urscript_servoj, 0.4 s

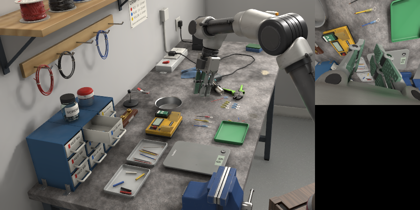R joints 79 32 73 18 76 -98, 386 -695 1076, 30 6 -95, -23 97 -1, 25. Camera 1026 499 1737, -31 -83 -47, -92 39 -8
servoj([1.3845, 0.5520, 1.2740, 0.3178, 1.3277, -1.7032])
rq_move(198)

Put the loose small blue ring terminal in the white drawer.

servoj([1.5175, 0.7079, 1.0513, 0.2680, 1.5069, -2.0508])
